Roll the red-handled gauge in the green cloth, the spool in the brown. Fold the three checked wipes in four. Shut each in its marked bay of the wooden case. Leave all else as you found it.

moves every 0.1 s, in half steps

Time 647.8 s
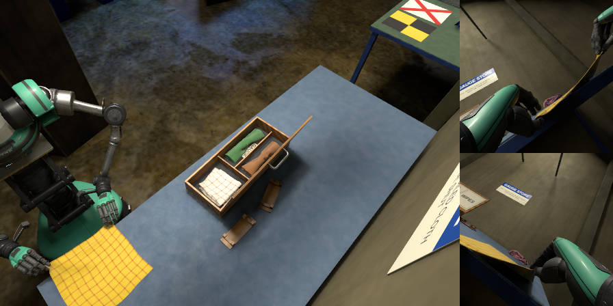C555 R328800324579550465545413479000t510544624i518548625m503553628r488544621l472549609e215747324 L373811373538547421480588543012t516466624i521437625m504441625r487445622l473442609e374753479

L497502505t500496500i500503500m500504500r500505500l500505500
Lt499495500i500503500m500504500r500505500l500505500
Lt499495500i500503500m500504500r500505500l500505500
Lt500495500i500503500m500505500r500504500l500505500
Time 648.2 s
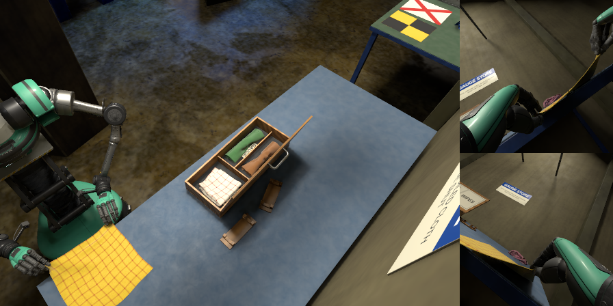C555 R328800324579550465545413479000t510544624i518548625m503553628r488544621l472549609e215747324 L373811374538547421480588543003t515461624i521441625m504446625r487451622l473448609e374753479

Lt500495500i500504500m500505500r500503500
L500500500t500495500m500505500
Lt500495500i500504500m500505500
Lt500494499i500504500
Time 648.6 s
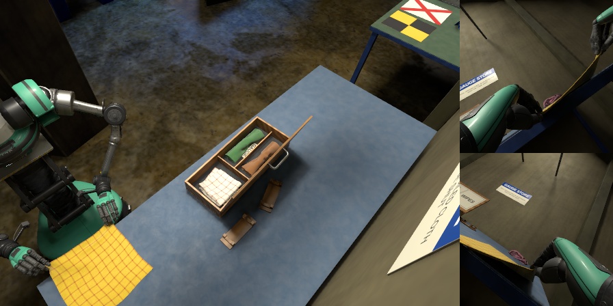C555 R328800324579550465545413479000t510544624i518548625m503553628r488544621l472549609e215747324 L373811374538547421480588543000t515458625i521444625m504449627r487453622l473451609e374753479

Lt500494499i500504500
Lt500497499i500505500
Lt500498499i500506500
Li500507499
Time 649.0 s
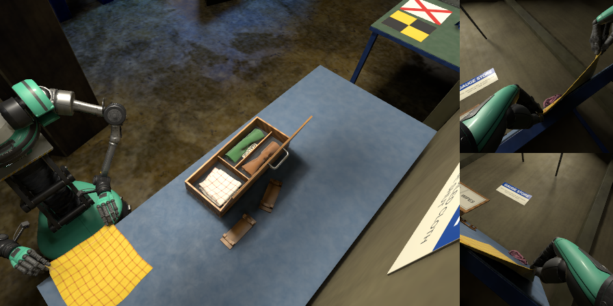C555 R328800324579550465545413479000t510544624i518548625m503553628r488544621l472549609e215747324 L373811374538547421480588543000t515460626i521447626m504451627r487453622l473451609e374754479

Lt500494498i500504498
Lt501485495i499507497m500505497
Lt502477491i499511495m501507496
Lt502475490i499513495m501508496
hold
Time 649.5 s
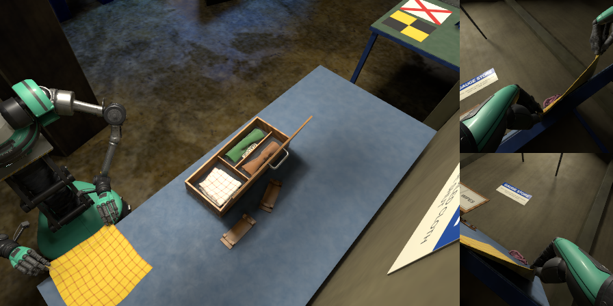C555 R328800324579550465545413479000t510544624i518548625m503553628r488544621l472549609e215747324 L373811374538547421480588543000t516458625i522447626m504451626r487453622l473451609e374754479

hold
R500498500 L500496500
R500496500 L500490500501500502500
R499492498501500502500 L502478499
R500486497 L503466497504500502500
